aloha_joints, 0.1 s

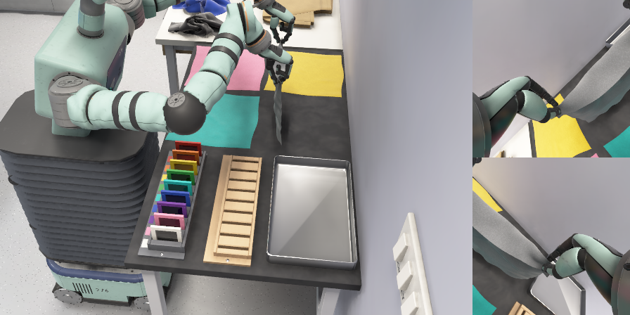R joints 110 46 -60 95 105 -116 108, 594 -48 224, 0 -1 -100, 100 0 0, 0, tips 13 34 104, 14 46 104, 5 38 53. L joints 101 62 -53 103 106 -112 98, 595 151 225, 0 -1 -100, -100 0 0, 0, tips 12 -32 103, 14 -44 104, 5 -38 52. Torso joints 137. Base. Camera 597 -1111 973, -8 71 -70, 99 10 0
[1.767, 1.074, -0.927, 1.793, 1.848, -1.959, 1.707, 0.00, 0.012, -0.032, 0.103, 0.014, -0.044, 0.104, 0.005, -0.038, 0.052, 1.914, 0.804, -1.049, 1.660, 1.832, -2.019, 1.883, 0.00, 0.013, 0.034, 0.104, 0.014, 0.046, 0.104, 0.005, 0.038, 0.053, 0.137, 0.000, 0.000, 0.000]

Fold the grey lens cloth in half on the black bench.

[1.765, 1.069, -0.927, 1.787, 1.843, -1.957, 1.703, 0.01, 0.014, -0.039, 0.101, 0.015, -0.038, 0.102, 0.005, -0.037, 0.053, 1.911, 0.805, -1.048, 1.660, 1.829, -2.017, 1.881, 0.00, 0.014, 0.042, 0.100, 0.015, 0.038, 0.101, 0.005, 0.038, 0.053, 0.137, 0.000, 0.000, 0.000]
